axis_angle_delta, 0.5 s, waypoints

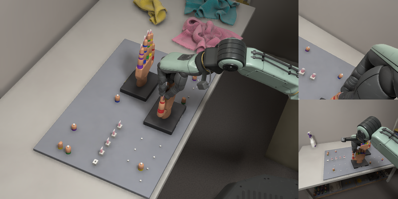R 531 38 171, 16 -4 -99, 89 -43 16, 0, tips 20 44 149, 23 61 150, 8 54 76, -13 52 68. Base. Camera 523 1120 1154, 3 -73 -69, -98 -14 10

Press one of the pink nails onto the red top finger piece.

position: -0.1 0.0 -1.6; thumb: 0.3 1.3 -0.4; index: 0.1 -0.4 -0.2; middle: 0.0 0.0 0.0; ring: 0.0 0.0 0.0
base: 0.0 0.0 0.0
